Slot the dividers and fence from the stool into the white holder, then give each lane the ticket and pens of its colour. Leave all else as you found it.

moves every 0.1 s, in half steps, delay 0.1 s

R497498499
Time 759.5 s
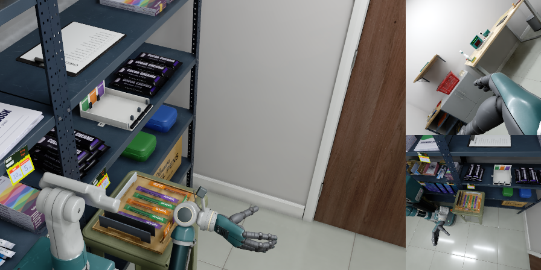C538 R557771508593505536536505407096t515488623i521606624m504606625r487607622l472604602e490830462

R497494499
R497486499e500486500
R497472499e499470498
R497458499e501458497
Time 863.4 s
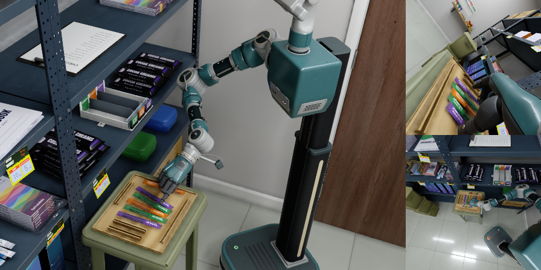C538 R484812576456588483465466413062t515495625i519601626m505543585r490540566l478539560e502768688

Ri497502499m501501496
hold
Rm500501498
R499498502503500499500t500510501i500495501
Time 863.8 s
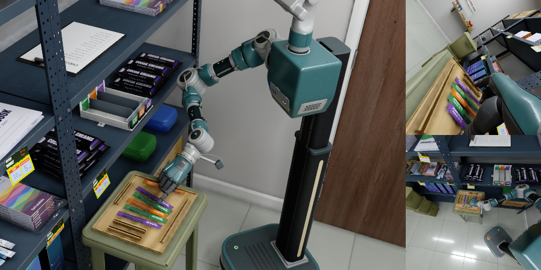C538 R484812576456588483465466413072t515488623i515605624m506544575r490540566l478539560e502768688

R492498507505500494500t500516501i500489501
R486500516507500490500t500514499i500488501
R483500519508498488500t500511493i500488494e482468512
R482500520508498486500t501512486i500487487
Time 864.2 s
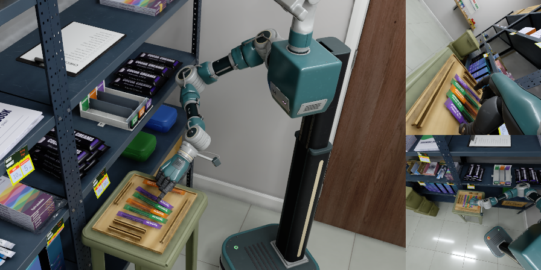C538 R482812579462592486463472411046t515506622i515590624m506544574r490540566l478539560e499764689

R480498520508498486500t501510485i501488483
R482500520509500484500t501510489i501490489
R482500520511500485500t501511495i501490495
R483500519510498487500t501510498i501490499
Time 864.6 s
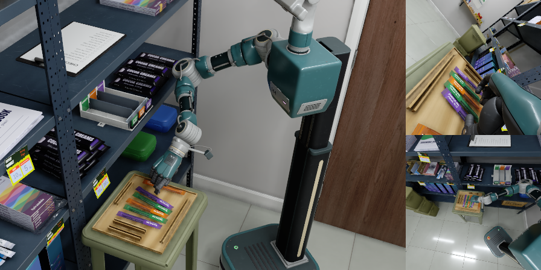C538 R478813583472596492462482409024t517520607i516574608m506544574r490540566l478539560e496758691

R483500519508498486500t500503500i501495500
R482500520508498486500i501496500
R480498520508498486500i500498500
R483500519508498486500t500502500
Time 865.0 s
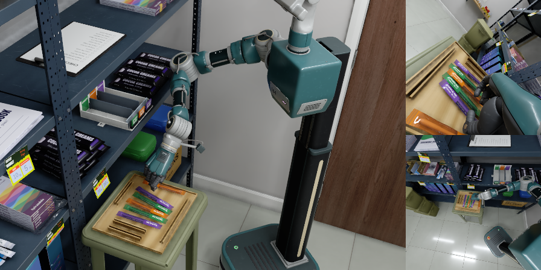C538 R474813588482598498462491408017t517523607i518567608m506544574r490540566l478539560e494752693

R486500516508500488500t500500499i500499500
R491498509505500494500t500503499i500497499m500500498r500500498l500501498
R498498504t501500500i500499500m500499500r500499500l501500500
Rt500503499i500498499m500500499r500500499l501500499
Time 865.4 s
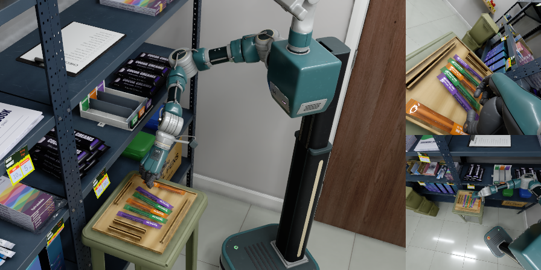C538 R472813590487599502462497408014t517525606i517565607m506543573r490540565l479539559e492750693

Rt501502500i500501500m500500501r500500501l500500501
Rt500501500
R512504499
R526510501501498498500e500502500
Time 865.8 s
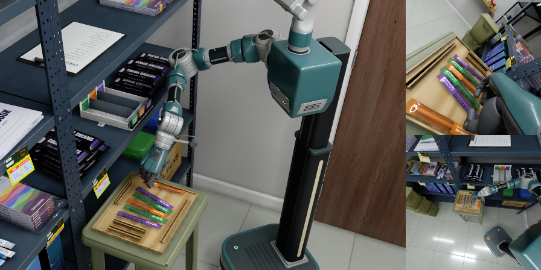C538 R472813590487599502462497408013t517527606i518566607m506543574r490540566l478539560e493750693

R547520503502498496500e503508503
R563526506502496496500
R574534507502496495500
R572534506502496495500
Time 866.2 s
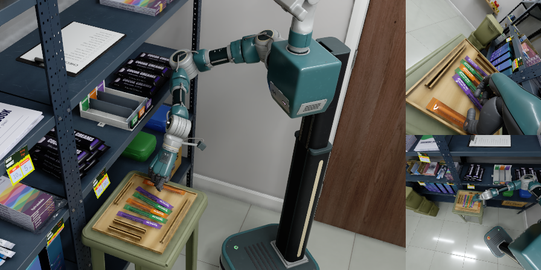C538 R484819592490599502464499407013t517527606i518566607m506543574r490540566l478539560e494753694

R557534504502496496500
R534534502
R514528498
R503514493500504500500
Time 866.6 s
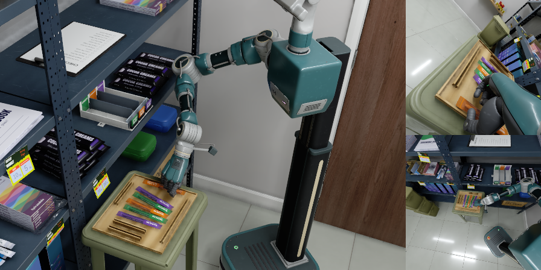C538 R492825592492600503466500406013t517527606i518566607m506543574r490540566l478539560e496758694

R498502490
R498500490500504500500
R498498490502506501500
R500498491502508501500
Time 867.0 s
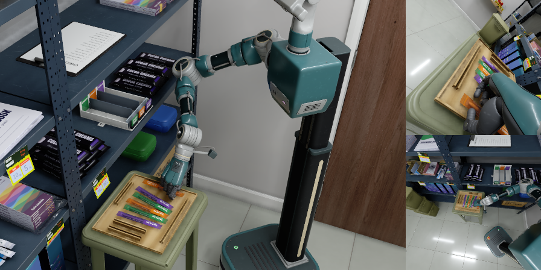C538 R491826590492600504462500407013t517527606i518566607m506543574r490540566l478539560e497759692

R500500491500510500500
R497500492500510500500
R497500492500512500500
R498500490500512500500
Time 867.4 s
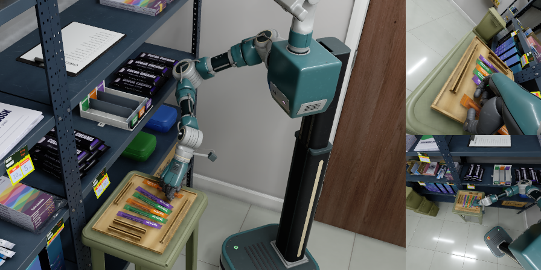C538 R490826589493600504455501410013t517527606i518566607m506543574r490540566l478539560e497761690

R498500490500512500500
R496500489499510502500
R496500489499510502500e499500487
R498500490499510502500
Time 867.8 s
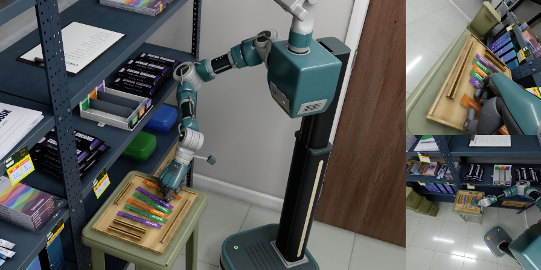C538 R489826587493600504449500414013t517527606i518566607m506543574r490540566l478539560e498762688

R496500489499510502500
R499502488497508501500
R498502484497508503500i500501501
R496502480497506503500
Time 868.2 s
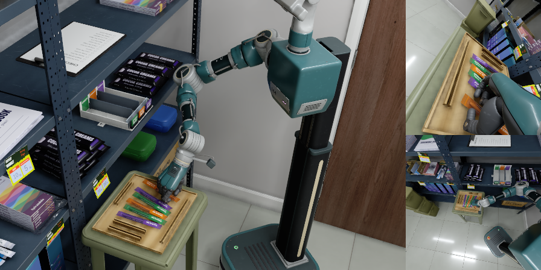C538 R488826584492600503443498418013t517527606i518567607m506543574r490540566l478539560e498764685

R496502485499506502500
R503502499
R508500510
R509500515
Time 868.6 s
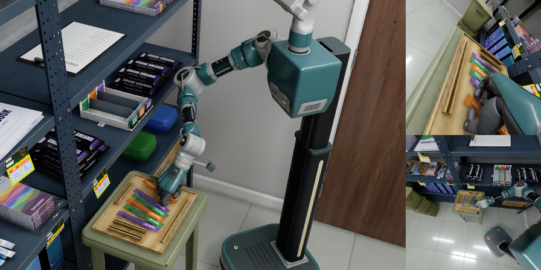C538 R487827583491600503441497419014t517527606i518567608m506543574r490540566l478539560e499765683

R505502509
R502506501
R501508498
Ri499500500
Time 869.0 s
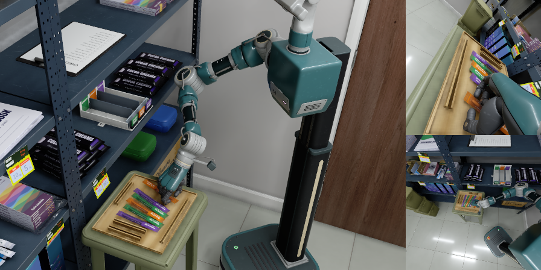C538 R488827585491600503441497419013t517527606i518566607m506543574r490540566l478539560e499765685

R503506499500500500500
Rt500500501
hold
R502504501
R499504502500502500500
R498502504500504500500t501500501i500500501
R498502505
R496502505502504501500t500500501
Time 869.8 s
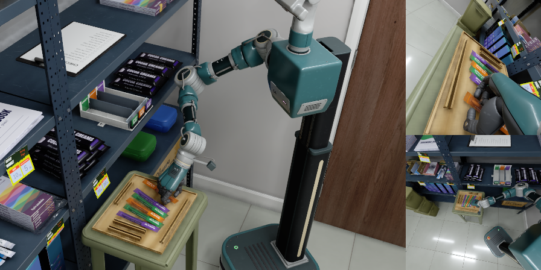C538 R487827585492600502440497420013t518527606i517567608m506543574r490540566l478539560e499765685

R495506506502506501500
Ri499501501
hold
Rt499499501
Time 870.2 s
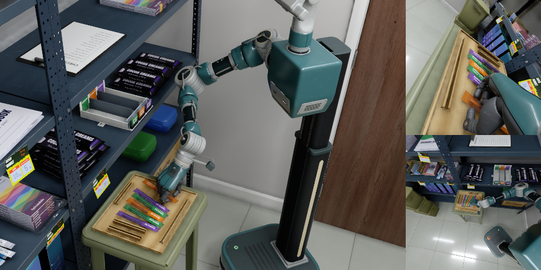C538 R487827586491600503438497422012t518528606i517566608m506543574r490540566l478539560e499765685

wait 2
Rt499504500i500495500
Ri501495500
Rt500504500i501495500
R501506503t500499500i500499500
Rt500501499i500498499m500500499r500500499l501500499
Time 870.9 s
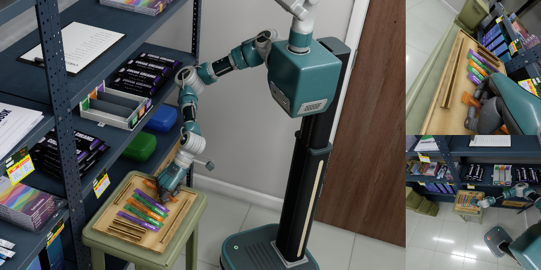C538 R486827586491600503438497422008t517530606i518563608m506543574r490540566l478539560e499765686

Rt500502499i500497499m500500497r500500497l501500497
R503498503
R504484502t500503499i500496499m500500497r500500497l500500497
R503462499i501496499m500500497r500500497
R503442497t501504499i501496499m500500497r500500497l500500498
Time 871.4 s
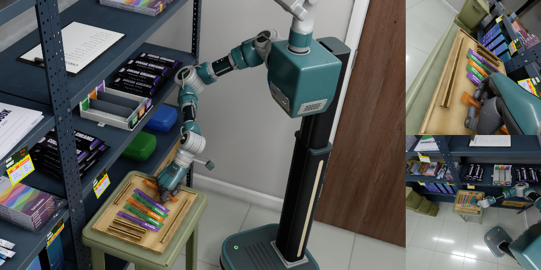C538 R486825586491600503437497422007t517531606i518562607m506543570r490540562l479539556e499764686

R502424501i501495498m500500497r500500497l500501498e480464506
R502408505m500500497l501501498e476454509
R503406523498496499500m500500497r500501498l501501498e479450528
R503414547499492497500
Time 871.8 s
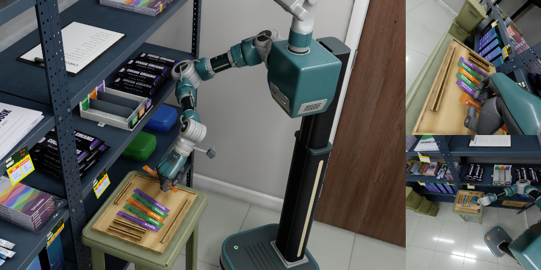C538 R486809587491600503438497422006t518531607i518561608m506543566r490540559l479540554e495756689

R503430576499488497500m500501498r500501498l500501498
R504450594499486497500
R504464603498484495500
R504470603498484495500m500501498r499501499l499501499
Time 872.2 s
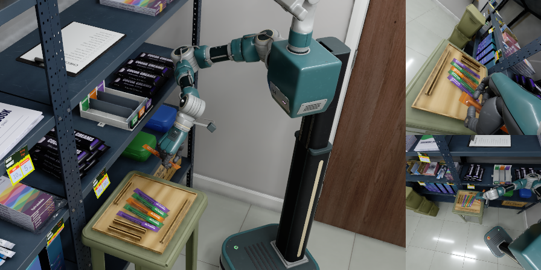C538 R487796604493600501445497417007t518531607i518561608m506544564r491541557l479541552e496747710

R504470603499482497500
R504470603499482497500
R503468605500484496500
R502468604498484495500
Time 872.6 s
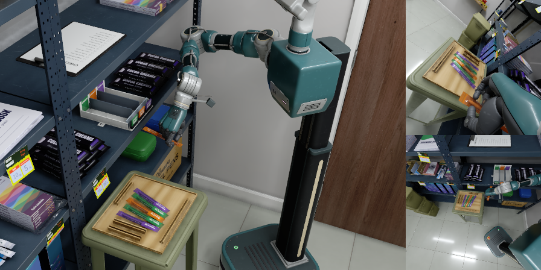C538 R487789626495600499456497410007t518531607i518561608m506545562r490542556l478542551e507737733

R497470604498484495500
R488474604498486495500
R471480599498488495500
R453486591498490495500
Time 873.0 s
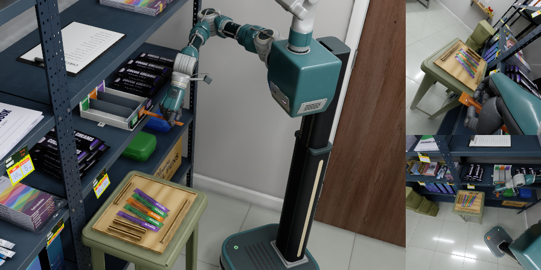C538 R486784645498600497465497407007t518531607i518561608m506545562r490542556l478542551e519728747

R434494580499492493500
R421500570499496493500
R415506558499498493500
R415508552499498488500
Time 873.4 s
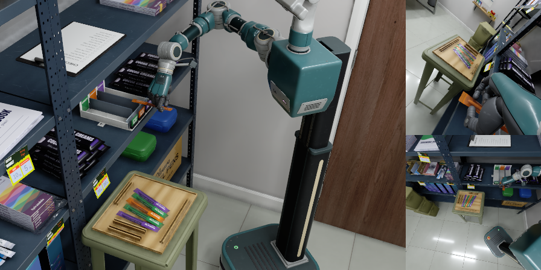C538 R471783664504600495469496405007t518531607i518561608m506545562r490542556l478542551e525725751

R419510545497500483500e463512475
R422510537494500480500
R429510532494500480500
R438510527494500480500t499504497r500501500
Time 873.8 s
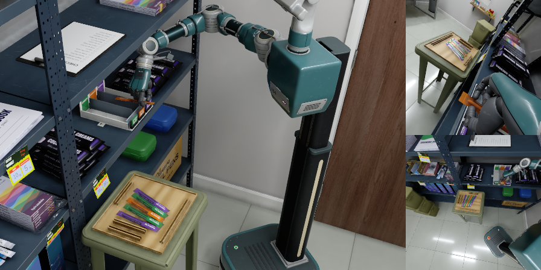C538 R456785672515599492470497405007t518531607i518561608m506545562r490542556l478542551e519727747

R444510523494500480500
R447510520494498480500
R455508517496498480500
R466506513496500485500
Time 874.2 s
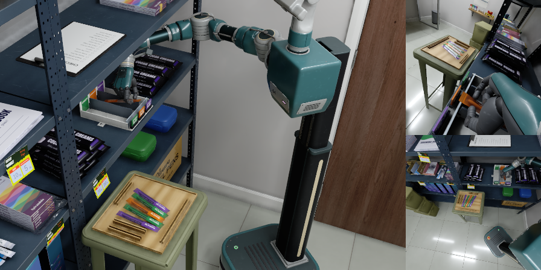C538 R443787677530595487470496405007t518531606i518562608m506545562r490543556l478542551e509732736

R479502508497500492500
hold
hold
Rm500500501l501499500
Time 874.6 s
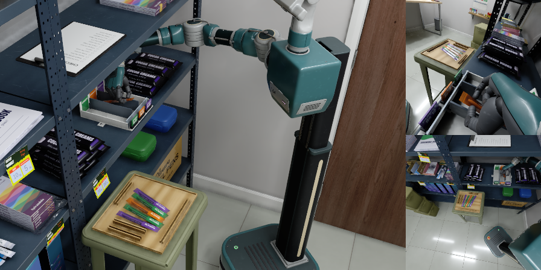C538 R438787679537592485470496405007t518532606i518562608m506545562r490543556l478542551e503734729

hold
hold
R500500500t500502499i501497499
R499500502t500500501i500499500m500500499l500501500
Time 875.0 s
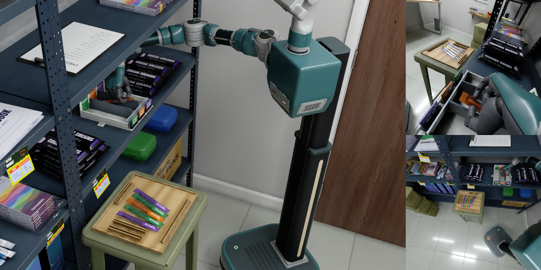C538 R438787679537592485470496405007t518532606i518562608m506545563r490543556l478541551e503734729

R500498500t500499500i500501500
R503494499t500498500i500502499
R513486495501502503500t500497501i500503500
R526478490504502506500t499495501i499505500m500499503r500499502l500499501
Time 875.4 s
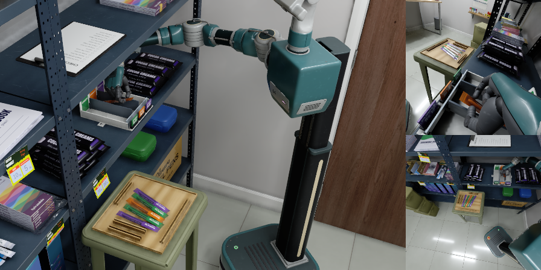C538 R437787679537592485470497405009t518530606i518564608m506545562r490543556l478542551e503733730

R545482483505504513500t499495500i499505500m500499506r500497503l501497503
R561490477508506521500r500498506l500499503
R577496471509506528500m500500506r500499505l501499505
R586496464510506531500m500500506l501499504
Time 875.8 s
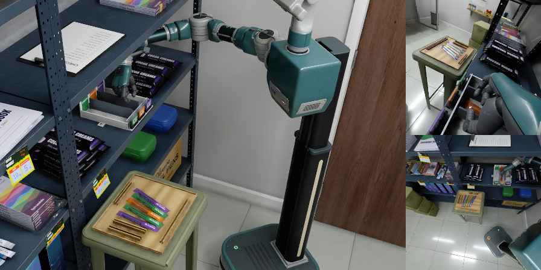C538 R446785676526596489467498406017t517525606i517569608m506544568r490540561l478540554e514729742

R595498455510506531500m500499505r500500502l500500502
R601498447511504529500r500500502l500500502
R602498438508502526500m500500501r500500502
R596500432506502520500r500500502l501499502
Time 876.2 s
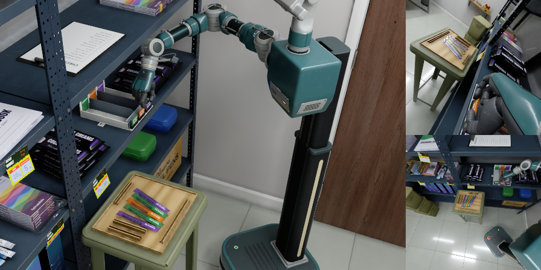C538 R465784667503600497464498407016t517525606i517569608m506543574r490540564l478540558e525725752

R581504422506500516500
R562510411505500513500e465512476
R533516401503500508500
R509520397502500505500
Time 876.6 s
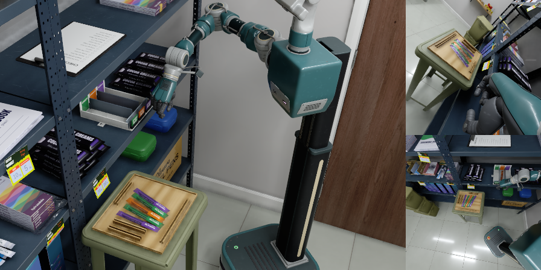C538 R479786651492600500464497407017t517525606i517569608m506544574r490540566l479539559e519727747

R494524396501502503500
R488524396501502503500
R488524396
R487524398501500503500
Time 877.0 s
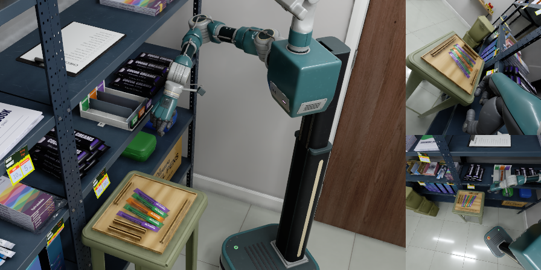C538 R477791629490600501463498407017t517525606i517569608m506544574r490540566l479539559e504737729

R487524398e451532408
R485524397e457526406
R485526397500502504500e465526403
R486528399
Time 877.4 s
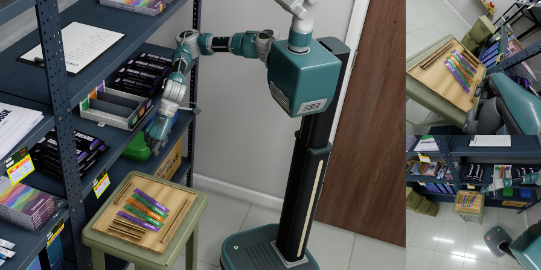C538 R474796608490599502463498407017t517525606i517569608m506544574r490540566l479539559e494743709

R487538407
R489548416
R492552435
R493550451
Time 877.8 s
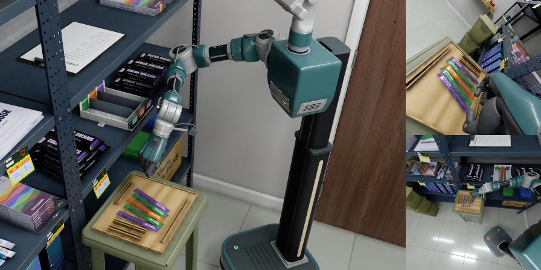C538 R471805589489599502462498408017t517525606i517569608m506544574r490540566l479539559e492750691

R495540467
R499530478499500502500
R500516489
hold
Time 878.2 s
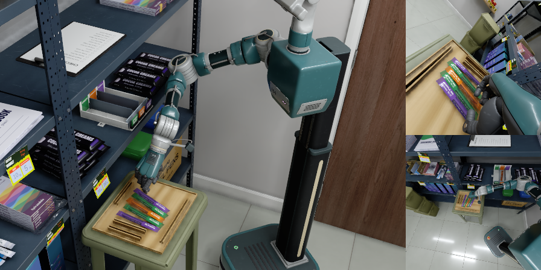C538 R469813582488599502462498408017t517525606i517569608m506544574r490540566l479539559e493753685

hold
hold
hold
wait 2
R512508492500502500500t500502500i500498500
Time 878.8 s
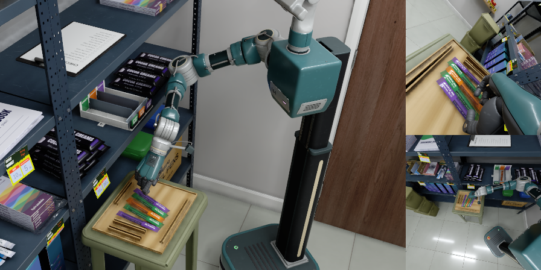C538 R469813582488599502462497408017t517525606i517569608m506544574r490540566l479539559e493754685

R523516482498504499500i500498499
R536526473499504497500i500498500
R541532468499506497500t500501500i500498500e509524469
R543538467499506497500i500499500
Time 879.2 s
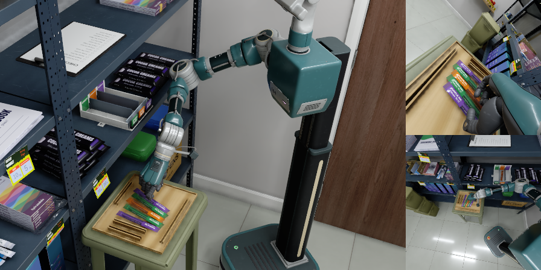C538 R475818578490599502459497409014t517527606i517567608m506544574r490540566l479539559e495758681

R537536471498506499500t500501500i500498500
R526532481498504499500i500501500
R515528491i500501500
R506516496t500499500
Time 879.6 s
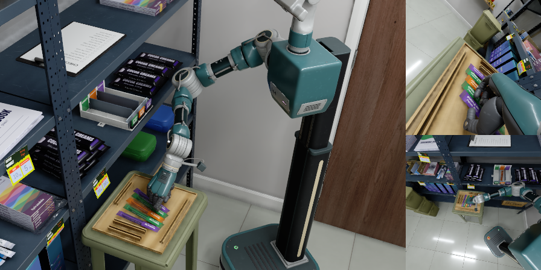C538 R481825573491600501456496410012t517528606i517566607m506544574r490540566l479539559e498763677

hold
R502506501
R503506503i500501502
R508508512i499501502
